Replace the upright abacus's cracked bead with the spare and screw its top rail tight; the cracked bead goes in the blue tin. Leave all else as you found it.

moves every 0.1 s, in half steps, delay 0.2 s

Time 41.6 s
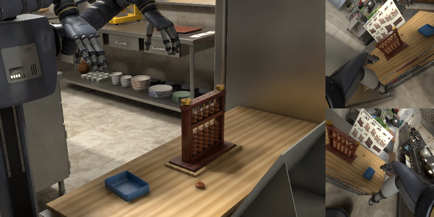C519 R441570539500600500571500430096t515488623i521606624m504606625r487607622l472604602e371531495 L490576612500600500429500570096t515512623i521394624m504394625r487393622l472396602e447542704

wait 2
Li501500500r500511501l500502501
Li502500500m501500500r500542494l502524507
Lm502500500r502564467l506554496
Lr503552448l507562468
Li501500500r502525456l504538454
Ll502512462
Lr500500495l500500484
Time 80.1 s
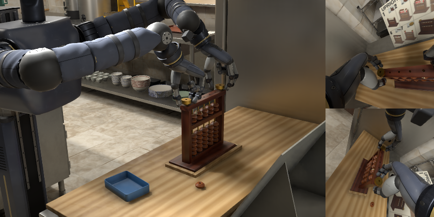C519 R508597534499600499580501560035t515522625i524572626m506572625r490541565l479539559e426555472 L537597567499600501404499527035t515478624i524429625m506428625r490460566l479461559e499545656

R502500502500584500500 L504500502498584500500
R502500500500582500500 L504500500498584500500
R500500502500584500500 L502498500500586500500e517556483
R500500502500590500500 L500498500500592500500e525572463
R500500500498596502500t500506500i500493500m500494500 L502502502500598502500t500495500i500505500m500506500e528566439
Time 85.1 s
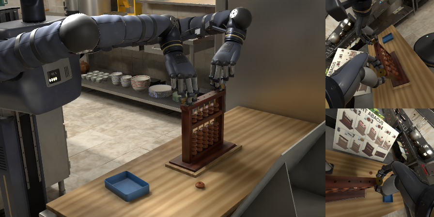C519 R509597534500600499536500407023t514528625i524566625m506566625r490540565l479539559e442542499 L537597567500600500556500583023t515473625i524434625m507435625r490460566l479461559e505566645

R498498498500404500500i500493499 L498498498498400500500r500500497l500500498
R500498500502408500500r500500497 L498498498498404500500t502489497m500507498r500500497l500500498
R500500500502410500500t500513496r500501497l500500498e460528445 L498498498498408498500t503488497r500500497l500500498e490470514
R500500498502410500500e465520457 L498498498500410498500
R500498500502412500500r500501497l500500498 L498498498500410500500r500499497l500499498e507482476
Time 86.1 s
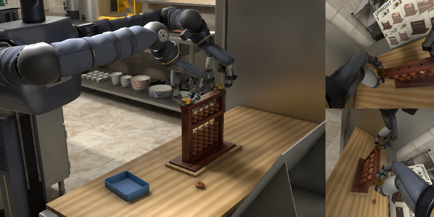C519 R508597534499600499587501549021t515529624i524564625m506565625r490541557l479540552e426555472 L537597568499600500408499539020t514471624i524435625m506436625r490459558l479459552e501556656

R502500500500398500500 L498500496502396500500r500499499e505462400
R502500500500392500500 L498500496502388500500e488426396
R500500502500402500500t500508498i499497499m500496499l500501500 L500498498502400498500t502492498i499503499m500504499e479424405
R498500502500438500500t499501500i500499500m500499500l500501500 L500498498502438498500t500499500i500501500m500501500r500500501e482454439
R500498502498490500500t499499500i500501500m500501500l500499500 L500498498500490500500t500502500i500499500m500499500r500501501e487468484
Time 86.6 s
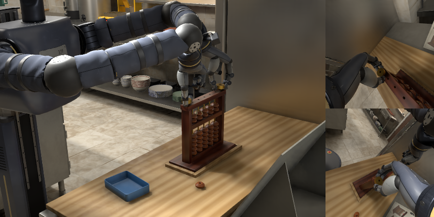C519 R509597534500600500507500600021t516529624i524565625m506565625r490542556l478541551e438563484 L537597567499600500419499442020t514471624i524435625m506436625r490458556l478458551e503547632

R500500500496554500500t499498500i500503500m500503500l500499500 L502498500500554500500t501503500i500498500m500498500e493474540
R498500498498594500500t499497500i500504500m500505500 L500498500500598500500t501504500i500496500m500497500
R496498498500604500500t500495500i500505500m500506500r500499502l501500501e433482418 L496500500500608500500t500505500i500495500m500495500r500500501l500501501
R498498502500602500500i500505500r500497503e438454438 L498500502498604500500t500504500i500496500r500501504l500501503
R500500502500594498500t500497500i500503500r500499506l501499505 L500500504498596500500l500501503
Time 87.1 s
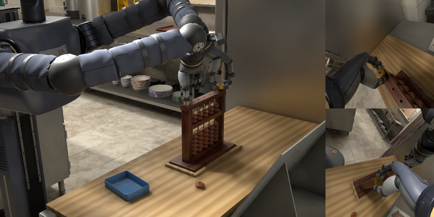C519 R509597534500600499517501599027t515526625i524568625m506567625r490542556l478540551e436563482 L537597567500600500412500452026t514474624i524432625m506433625r490459557l478458551e501539634

R500500502500588498500r500499504l500499504 L502498502498590500500t501501500r500501506l501501506
R498500500500586498500r500500503e476436495 L500500500500588500500l500500504
R498500500502584500500r500500502l500500502 L500500500500588500500r500499503l500500503
R498500502502584500500r500500502 L500498502498588500500r500500502l500500502
R500500502500584500500r500500502l500500502e519478527 L502500504498586500500r500500502
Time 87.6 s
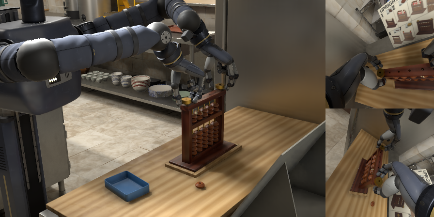C519 R508597534499600499582501557035t515522625i524572625m506572625r490540562l478539556e425549472 L537597567499600501405499530034t515478624i524429625m506429626r490460563l478460556e499545656

R502498502498584500500r500500502 L504500502498584500500
R502500500500582500500r500500502l500500502 L504500500498584500500l501500501
R502500500500586500500 L502500498498588500500e516556485
R500500502500590500500 L500500500500592500500l500501501e525574461
R500500502498594500500t500507500i500494500m500494500l501500501 L502502502500598502500t500494500i500507500m500507500
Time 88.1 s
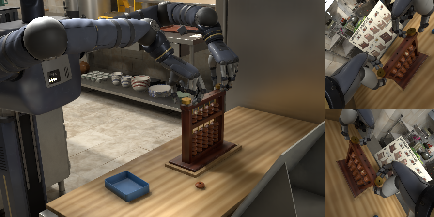C519 R508597534500600500597500475035t515522625i524572625m506572625r490540565l478539558e429541481 L537597567500600501463499593034t515478624i524428625m506429626r490460566l478460559e498553663

R500500500498604502500t500513500i500489500m500488500 L502502502500608502500t500489500i500512500m500512500
R500500500498596502500i500489500e549522576 L500500498500598500500t500489500
R498500502500560502500t500503499i499500500m500500499 L498500496500562500500t500499500i500501499m500501499l501500500
R498502502500526502500t502508497i499501499m500499498r500500498l500500498e517524517 L500500500500526500500t501496498i499502498m500501498r500500499l501500499
Rt503514495i499499498m500496497r500500497 L500500502500508498500t501489496i499504498m500502497r500500497l501500497
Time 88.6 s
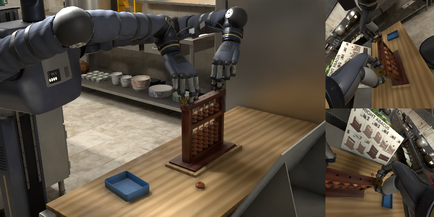C519 R509597534500600500549500413022t515528625i524565625m506565626r490540566l479539560e441539500 L537597568500600500544500590022t515472624i524435626m506435626r490460566l478461560e505565646

Rt503512496i499497499l500500497 Lt501486496i499506498m500505498
R498500500500502500500t502507498m500496499r500500497 L498498500502500500500t501488497r500500497l501500497
Rt502508498r500500497l501501498 Lt501488497i499508498m500506498r500500497l501499497
Rl501501498 Lr500500497
R500498500500482500500t501507498i500497499r500500497l501501498 L498498500500482500500r500500497l500500498
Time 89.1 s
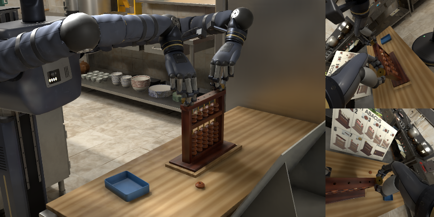C519 R509597535500600499532499405022t515530624i523566625m507566625r491540563l479539557e443542502 L538597567500600500561500580021t515471624i524435625m506436625r490460563l479461557e505565642

R500498498502442500500l500500498 L498498502500436498500r500500497l500500498
R498498498502412500500t501508498r499500497l500500498e457494425 L498498502500402498500
R496498500500406500500t501509498r499501498l500500498 L496498502500396500500
R498498500500410500500t500511497i499497499m500496498l500500498 L498498500498402500500t504487496r500499498l500499498
R500498500502414500500t500512497i499495499m500495498r500501499l500501498e458516433 L498498498498406500500e482474545
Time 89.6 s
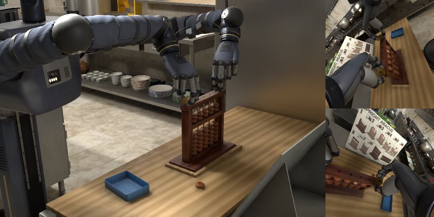C519 R508597534500600500564500423022t516529624i524565624m506565625r491540559l479540554e439542493 L537597568500600501524499597020t513471624i524435625m506437625r491460559l479460553e503565653

R500498498502416500500r500501499 L498498498500408500500
R498498500502416500500m500494498r500501499l500501499 L498498498500408498500r499498499l500499499
R500498500502416500500t499512497r500501499 L498498498500406498500
R500498498502416500500t499508498i500497500m500496499r500501499e477536467 L498498496500406500500
R500498498502414498500r500502499 L498498496500406500500
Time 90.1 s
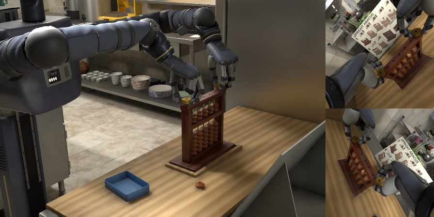C519 R508597534499600500600501494021t516530624i523565625m506565625r490541557l478541551e428547476 L537597568500600501440499580020t514472624i524436625m506437625r490459557l479459551e499559663

R500498498500414498500t500510497i500497499 L498498496500404498500
R500498498500412500500t500512497i500496499m500495498 L500498496502404498500
R500500500500408500500t500513497m500494498 L500498496502400500500
R502500500500402500500i499495499 L500498496502394502500e508472398
R500500500500398500500 L498500496502388502500e494440392
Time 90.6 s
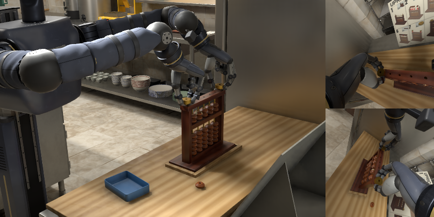C519 R508597534499600500574501567021t516529624i524565625m506565625r490543556l478542551e427559472 L537597568500600499400500504020t514471624i524436625m506437625r490458556l478459551e503555650

R500498502502400500500t499510497i499497499m500496498 L498500498502390500500t504490498i499505499m500504499r500499500e482426395
R500498502502430500500t500503499i500499499m500499499 L498498498502424500500t501497500i500502500m500501500e481444425
Rt500499500i500501500m500501500 L500498498502472500500t500501500i500499500m500499500r500501500
R498500502496534500500t500498500i500502500m500503500 L500498500502536500500t500503500i500498500m500498500r500501500e497486522
R498500500496584500500t499497500i500504500m500504500 L500500500502588502500t500504500i500497500m500497500
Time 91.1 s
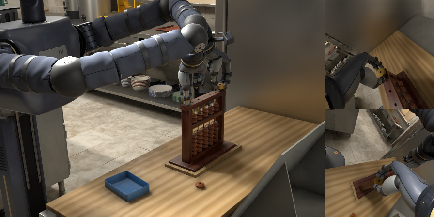C519 R509597534500600501500499600021t516529624i524565625m506565625r490543556l478542551e439565486 L537597567500600499436500423021t514471624i524435626m506436625r490457556l478459551e502542626

R496500498498600500500t499497499i500505500m500505500 L496498500500606502500t500504500i500496500m500496500e497496594
R496500500500598500500t499495499i500505500m500504500r500498504l500498504e448466448 L496498502500604500500t501503500i500496500m500495500r500500503l500501501
R498500502500592500500t499496500i500503500l500499503 L500500504500598500500m500496500r500501504l500502505
R500500502500588500500r500498507l501498506e469440483 L502500504500594500500t501502501r500501508
R500500502500586500500 L502500502498592500500m501499500r500501506
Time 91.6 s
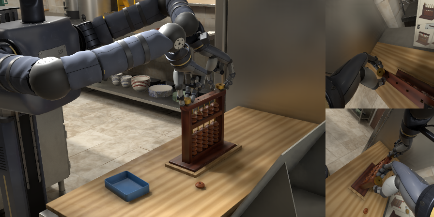C519 R508597534499600500553501585030t516525624i524570625m506570625r490543556l478542551e429561474 L537597567500600500404500472030t513476624i524431626m506431625r490458556l478459551e501541642

R500500500500586500500l500500503e498454512 L500498502498590500500i500499500l501500504e488528566
R500500500500586500500r500500502l500500502e517486519 L500500502500590500500t501500500r500500502l501500504
R500498502500586500500r500500502l500500502e529496529 L502500500500590500500r500500502
R500500502500584500500 L504500500498588502500
R502500502498580500500r500500502 L504500502498586502500
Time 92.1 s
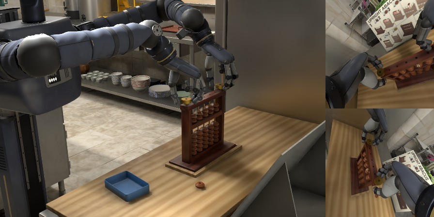C519 R508597534499600500599501512036t515521624i524572625m506571625r490541563l478540558e427549474 L537597567500600501422500562035t514478625i524428626m507428625r490460565l479461558e498548661

R500500502498582500500r500499501 L502500502500586500500e516552485
R500500500498588500500 L502500500500590500500e525574463
R500500500500592502500t500505500i500496501m500496501e543472577 L502502500500596502500t500495500i499506500m500505500e524568441
R502502500500600502500t500512500i500489501m500489501 L502504500500606502500t500488500i499513500m500512500
R500500500498598502500t500512500i500489500m500489500 L500500498500606500500t500495500i500505500m500504500
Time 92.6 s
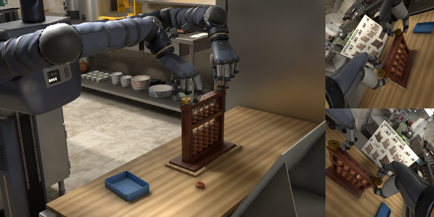C519 R508597534501600500579500438036t515521624i524572625m506571625r490540566l479539559e436545487 L537596568501600501493499600035t515478624i524428626m507428625r490460566l479461559e501560660

R496500502500566502500t500504499i499498499m500498499 L498498498500572500500t500495499i500502499m500502499r500500499l500500499
R496500502500520502500t502508497i499500498m499498497r500501498l500500499 L498500500500522500500t500492497i499503498m499502498r500500497l500500497
R498500500500458502500t503513495i499497498m499495496r500500497l501500497e483488471 L498498500500456500500t501487496i499505498m499504498e492496544
R498500500500410502500t502509498i500497499m500495498 L498498500502408500500r500500497
R496498500500396500500r500500497 L496498500500396498500t502487496i499507498m500506498r500500497l501499498
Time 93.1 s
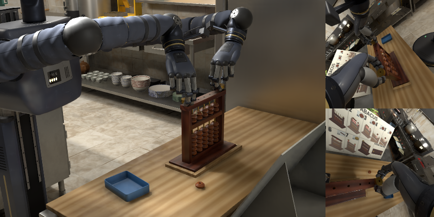C519 R509597534500600500526500403023t514528624i524565625m506566625r490540565l479539559e444545503 L537597567500600500558500581022t516472624i524435625m506434625r490460565l479461558e505566643

R498498498502400500500t499508498i499496499r500500497l501500498e451508420 L498498498498400498500t502488497l501499498
R498498498502406500500t499507498l500500498 L498496498498404500500r500500497l501499498
R498498500502408500500t499509497m500495498r500500497l500500498 L498496500498406500500r500500497l500500498e487470528
R500498500502410500500t499511497i499495499m500494498l500500498e458520445 L498496500500408500500
R500498498502412500500t500512497i499495499m500493498r500501497l500501498 L498496498500410500500r500499497l500500498
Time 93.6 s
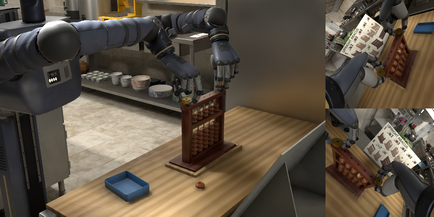C519 R508597534499600500591501458021t516529624i524565625m506566625r491540561l479539555e433545483 L537597568500600501474499597020t514470624i524435625m506435625r490460561l479460555e500563662

R500496498502412500500l500501498e473528465 L500494498500412498500
R500498498502414500500 L500496498500412498500e513488462
R502498498502414500500r499501499l500501499 L500498498500412500500r499499499l500499499
R502500498502412500500e512544502 L500500498500412502500
R502498498502410500500 L500498498502410500500
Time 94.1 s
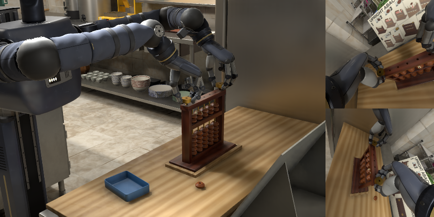C519 R508596534499600499595501532021t515530624i523565625m507566625r491541558l479540552e426552472 L537596568500600500415500553020t515470624i524435625m506435625r490459557l479460552e501557658

R500498500500406500500r500501499l500501499 L500498500502404500500r500498499e511478416
R500498500500400500500 L498500498502400502500e503460406
R502500500500390500500 L498502498502392502500e491436398
R502500502502398500500 L498498500502398500500e481430405
R500500502500440502500 L500496500502440500500
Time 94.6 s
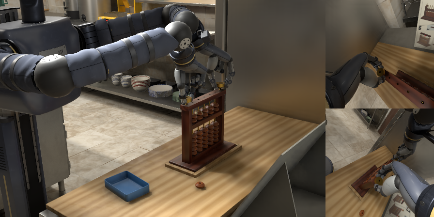C519 R508596534500600499530501595021t515530624i523565625m507565625r490542556l478542551e434562479 L537596567500600499408500461020t515470624i524435625m506435625r490457556l478459551e504551638

R498498502498480502500 L500498500500480502500
Rt499510497i500495499r500501499
Rt498507498i500497499m499495498
hold
hold
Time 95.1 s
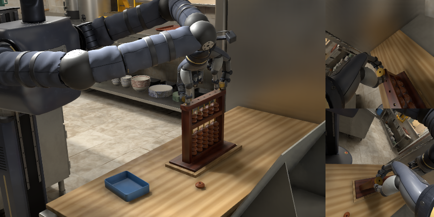C519 R509596534500600500482499598021t516530624i523565625m507565625r490542556l478542551e443562492 L537596567500600500436500423020t515470624i524435625m506435625r490457556l478459551e502542625

R500494500m500495498 L498494500e496488498
R500488500 L498486500e492476496
R500478500 L500476500e488468496
R498472500 L500472500e486464496
R498470500 L498470500e486468496
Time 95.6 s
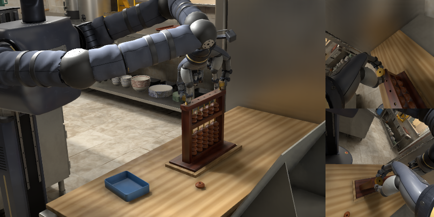C519 R509595534499600500482500598021t514529624i524564625m506565625r490543555l478542551e443561492 L537595567500600500436500423020t515470624i524435625m506435625r490457556l478459551e501540625

R500472502 L498470500e488474496
R500482502 L500482500
hold
hold
L500500500
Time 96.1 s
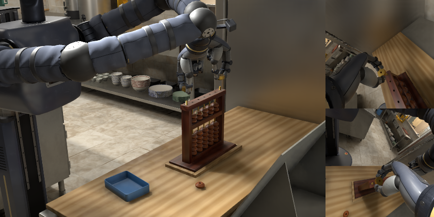C519 R509588534499600500482500598021t514529624i524564625m506566625r490543555l478542551e443558494 L537588567500600500436500423020t515470624i524435625m506435625r490457556l478459551e498533624

hold
Rt501508498i499498500
R498498500 L498498502
R488492500500502500500 L498492512500504500500e492484512
R476488503500508500500 L497486524500512500500e487470530
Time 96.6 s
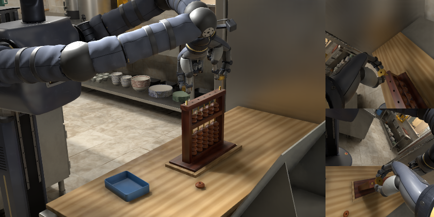C519 R509588534499600500482500598021t514529624i524564625m506566625r490543555l478542551e443558494 L537588567500600500436500423020t515470624i524435625m506435625r490457556l478459551e498533624

R456498508500524498500 L492492544500526498500e490476564
R438512514500538498500 L486506557500542500500
R431528516500550500500t501509498i500496499m500494498 L486524559500554500500
R435540516500558502500t501511497m500493497e421514419 L486536555500560500500
R441548516502562500500t501512497i499495499e426506433 L486544547500564500500
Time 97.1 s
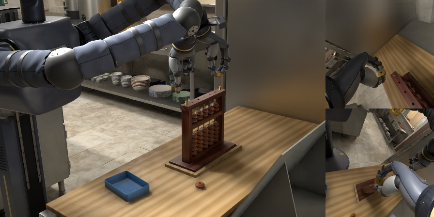C519 R500588535500600499499501600021t515529624i523565625m506566625r490543555l478542551e435560481 L535587576500600500422500437020t515470624i524435625m506435625r490457556l478459551e496529637

R449552516502564500500e432498446 L487548538500564500500
R459554515502564500500e447496462 L487550528500564500500
R467556515502564500500t500512497e461492475 L487552520500564500500
R472560513502564500500 L489554516500564500500
R476564511500564500500 L491554516500564500500
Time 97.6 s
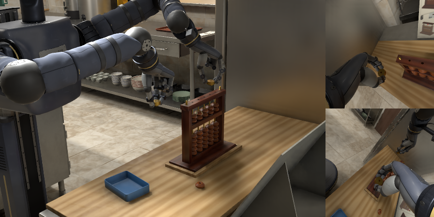C519 R485601539500600499553501585021t515529624i523564625m506565625r490543555l478542551e417561464 L532599587500600500400500491020t515470624i524435625m506435625r490457556l478459551e493538664

R480566509500564500500 L491554516500564500500
R484568509500564500500 L490554514498564500500
R486572504500564500500 L489556516498566500500t500487496
R486578502500564500500 L491556520500566500500
R486582500500560500500 L493558522500564500500e479548535
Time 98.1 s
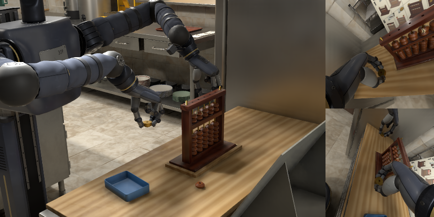C519 R479619542500600500592500540021t515530624i523564625m506565625r490543555l478542551e416562463 L528614591500600500413500550020t515470624i524435625m506435625r490457556l478459551e487552681

R486586500500554498500 L493560526500564500500e485538523
R490578500500536498500 L493570528500564500500e490524514
R496564500500516500500 L495574526500560500500e500530504
R500544498t500508498i500497499m500495498 L497570518500540500500
R500528500t500506498i500498499m500496498 L498562508500518500500
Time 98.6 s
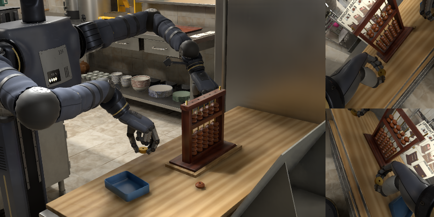C519 R475640542500600501600500492021t515530624i523564625m506565625r490543555l478542551e423579468 L526631597500600500458500591020t514470624i524435625m506435625r490457556l478459551e482562688

R500512500t500503499i500499499m500498499 L500544502
R498506498t500499500i499500500m500501500 L498528500t501489497i499506499m500505498
Rt500499500i500502500m500502500 L500512500t500496499i499502499m500502499
Rt500497500i500503500m500503500 L500506500t500501500i500499500m500499500
Rt500496500i500504500m500504500 Lt500502500i500498500m500498500
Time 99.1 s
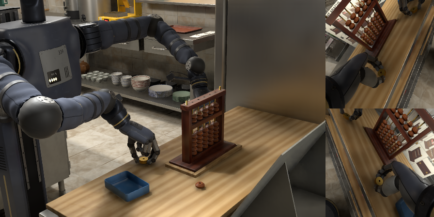C519 R475648542500600500599500490022t515528624i524565625m506566625r490543555l478542551e423583469 L525645600500600500475500597020t514470624i524435625m506435625r490457556l478459551e484567687

R500500500t500491500i500509500m500507500r500499504l500499503 Lt500503500i500497500m500497500
R500484500t500490500m500505500 Lt500504500i500496500m500496500
R500464500i500507500r500498507l501498506 Lt500508500i500493500m500494500r500502503l500501502
R498444494t500498500i500502500r500499503l500499503e500460494 L498488500t501507500m500495500r500503504l500502505
R496428486500502500500i500499500l500500503 L498476500r500502507
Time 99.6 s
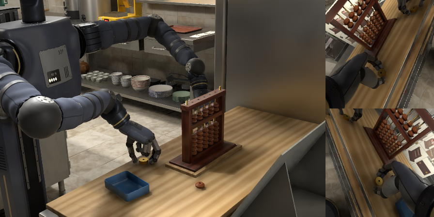C519 R475647542500600500599500490035t515523624i523572625m506572625r490542557l478541552e423583469 L526646600500600500475500597026t514473624i524432625m506432625r490457556l478459551e485567686

R493416468500506500500r500500502l500500502 L500470500
R488410452500508500500 L500472500t500503500i500498500m500498500r500501503l501500502
R486408446500510500500e455440470 L498466498i500498500m500497500r500500502e496498502
R486410444500512500500r500500502l500500501e453438474 L494456496500498500500r500500502l501500502e490490506
R486408446500512502500 L490436490500492500500r500500502l500500502
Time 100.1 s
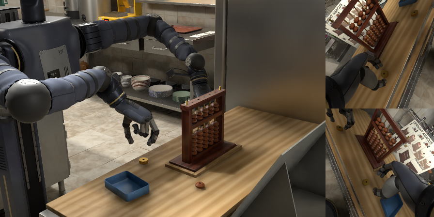C519 R474627536500600500599500486041t515519624i523574625m506574625r490541563l478540558e418570464 L526641600500600500475500597040t515481624i524426625m506426625r490460563l478461557e483566688

R486406450498510502500r500500502 L485418482500486500500r500500502
R486410450498510500500l501499501 L481406473500482500500l500500501
R486416450500510500500 L479404469500478500500
R491432458 L479404465500476500500
R493452470 L481404459500474500500e515460477
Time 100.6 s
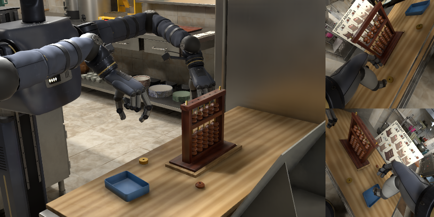C519 R470602521500600500597500476041t515519624i523574625m506574625r490541566l478540559e404556457 L522622596500600500466500594044t515483624i524424625m506423625r490460566l478461559e481563690

R495474484 L482408451500472500500e523450465
R500490494500502500500 L484414445500472502500e528448453
L490424434500474502500e532442439
L499436422500474500500
L511456412500476500500
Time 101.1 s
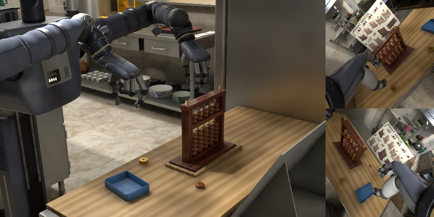C519 R468590515500600500596500473041t515519624i523574625m506574625r490541566l479539560e398552455 L517597584500600500444500583044t515483624i524424625m506423625r490460566l478461559e486552683

L519478403500478500500
L523498407500480500500
L521508415500484500500
L516514439498490498500e514486435
L509520466498496498500
